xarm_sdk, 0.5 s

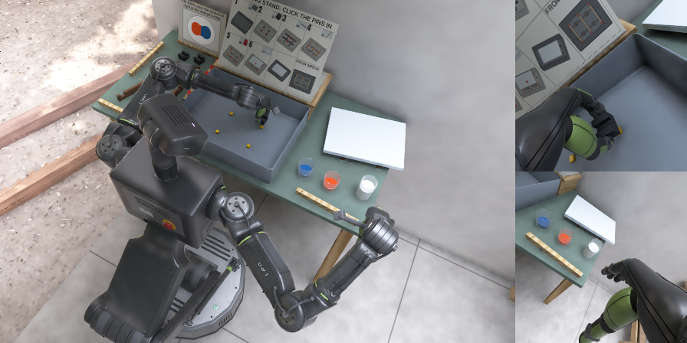R 155 -570 1008, 0 0 -100, 100 0 0, 96, tips 15 -12 123, 21 106 124, 4 106 125, -13 107 122, -28 104 102. L 505 -74 868, 1 0 -100, -100 0 -1, 30, tips 15 -23 124, 23 -68 126, 7 -68 125, -10 -43 56, -22 -41 51. Base. Camera -415 -462 2002, 51 21 -84, 46 -89 6
right.set_servo_cartesian([155.5, -569.8, 1008.1, 179.9, -0.1, 90.0])
right.set_gripper_position(850)
right.move_thumb(14.9, -12.0, 123.1)
right.move_index(21.1, 105.6, 124.2)
right.move_middle(3.9, 106.3, 125.3)
right.move_ring(-12.5, 106.7, 121.6)
right.move_little(-28.1, 104.4, 102.2)
left.set_servo_cartesian([504.7, -73.8, 868.1, -179.6, 0.3, -90.1])
left.set_gripper_position(263)
left.move_thumb(15.1, -23.3, 124.2)
left.move_index(23.3, -67.9, 125.7)
left.move_middle(7.2, -68.1, 125.2)
left.move_ring(-9.7, -42.8, 56.0)
left.move_little(-21.6, -41.3, 51.0)
base.move(0.0, 0.0, 0.0)

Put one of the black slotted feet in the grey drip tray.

right.set_servo_cartesian([155.8, -569.8, 1008.0, 179.9, -0.1, 90.0])
left.set_servo_cartesian([505.5, -73.8, 832.9, -178.9, 0.5, -90.1])
left.set_gripper_position(132)
left.move_thumb(19.2, -56.2, 113.2)
left.move_index(21.6, -50.9, 120.7)
left.move_middle(5.8, -53.1, 119.2)
left.move_ring(-9.8, -43.0, 55.9)
left.move_little(-21.2, -41.4, 50.9)
base.move(-0.1, 0.1, 0.0)
